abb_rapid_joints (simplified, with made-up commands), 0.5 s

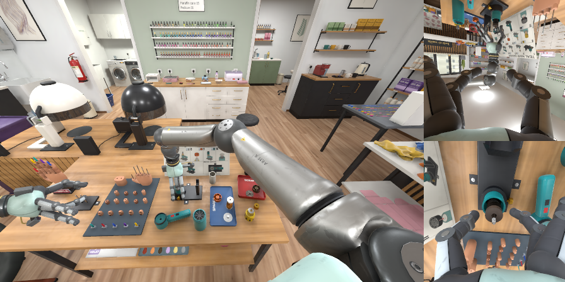R joints 92 2 -116 53 -70 17 -25, 642 -60 103, -1 -1 -100, -98 20 1, 54, tips 0 -37 145, 23 102 129, 0 35 147, -23 101 131. L joints 81 71 -92 88 -31 55 -37, 584 266 294, 16 -93 -34, 98 17 0, 44, tips 0 31 145, 23 -101 131, 0 -30 147, -23 -101 131. Torso joints 767. Base. Head -24 36. Camera 136 -33 728, 74 -32 -59, -40 -92 0
T_ROB_R: MoveAbsJ [91.7,2.3,-116.2,52.9,-70.2,17.0,-25.4], v10, fine, tool0;
T_ROB_R: g_MoveTo 53.9;
T_ROB_R: Set_thumb [0.0,-36.6,144.9];
T_ROB_R: Set_index [23.0,102.2,129.5];
T_ROB_R: Set_middle [0.0,35.0,146.7];
T_ROB_R: Set_ring [-23.0,101.0,130.6];
T_ROB_L: MoveAbsJ [81.1,70.7,-91.7,88.0,-31.2,54.9,-37.5], v10, fine, tool0;
T_ROB_L: g_MoveTo 43.8;
T_ROB_L: Set_thumb [0.0,31.4,144.9];
T_ROB_L: Set_index [23.0,-101.1,130.6];
T_ROB_L: Set_middle [0.0,-30.1,146.9];
T_ROB_L: Set_ring [-23.0,-100.8,130.8];
Set_torso [766.6];
Set_base [0.0,0.0,0.0];
Set_head [-23.7,36.3];

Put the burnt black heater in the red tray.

T_ROB_R: MoveAbsJ [91.6,2.4,-116.2,53.0,-69.9,16.8,-25.4], v10, fine, tool0;
T_ROB_R: g_MoveTo 38.5;
T_ROB_R: Set_thumb [0.0,-27.4,144.9];
T_ROB_R: Set_index [23.0,101.7,130.0];
T_ROB_R: Set_middle [0.0,25.7,146.7];
T_ROB_R: Set_ring [-23.0,102.8,128.9];
T_ROB_L: g_MoveTo 44.2;
T_ROB_L: Set_thumb [0.0,31.4,145.0];
T_ROB_L: Set_index [23.0,-103.3,128.4];
T_ROB_L: Set_middle [0.0,-30.0,147.0];
T_ROB_L: Set_ring [-23.0,-103.1,128.6];
Set_base [-0.1,-0.1,0.0];
Set_head [-23.5,36.3];
